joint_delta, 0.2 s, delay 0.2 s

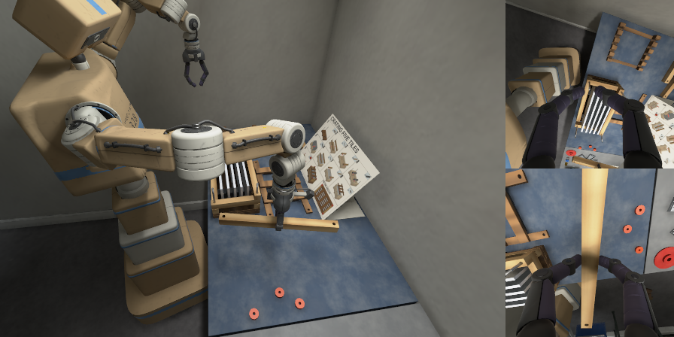R joints 109 49 -122 68 -79 18 -135, 431 -486 217, 0 0 -100, -47 -88 0, 19, tips 0 -18 145, 0 18 145. L joints 141 19 -123 98 -70 45 -15, 385 206 392, 0 0 -100, 100 3 0, 14, tips 0 16 146, 0 -15 146. Torso joints 582. Base. Camera 172 -834 821, 32 66 -68, 91 -42 2

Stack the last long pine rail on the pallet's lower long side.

R500500499498500501498485t500525488i500464481 L500498501500500500501499t500499499i500501500 B495533486
